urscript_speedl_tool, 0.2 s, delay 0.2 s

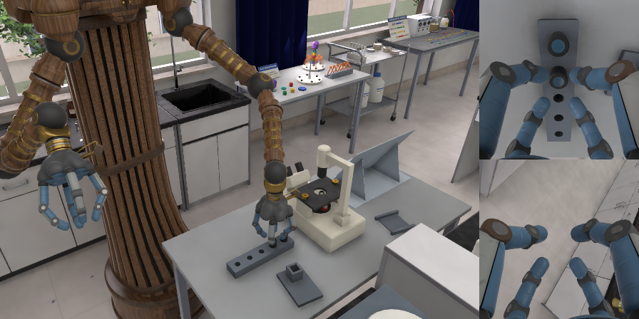R -407 604 715, 34 71 -62, -82 -10 -56, 50, tips 0 -35 179, 35 0 179, 0 35 179, -35 0 179. L 112 981 1057, 1 100 0, 98 -1 -19, 46, tips 0 33 179, 33 0 179, 0 -32 179, -33 0 179. Base. Camera 1073, -1 52 85, 100 2 0

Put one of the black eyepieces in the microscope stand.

speedl(in_tool([0.000, 0.000, 0.000, 0.00, 0.00, 0.00]), a=5) # right
rq_move(190) # right
set_thumb([0.000, 0.000, 0.000]) # right
set_index([0.000, 0.000, 0.000]) # right
set_middle([0.000, 0.000, 0.000]) # right
set_ring([0.000, 0.000, 0.000]) # right
speedl(in_tool([0.005, -0.002, 0.083, 0.02, 0.00, 0.00]), a=5) # left
rq_move(196) # left
set_thumb([0.000, 0.000, 0.000]) # left
set_index([0.000, 0.000, 0.000]) # left
set_middle([0.000, 0.000, 0.000]) # left
set_ring([0.000, 0.000, 0.000]) # left
set_base([0.000, 0.000, 0.00])
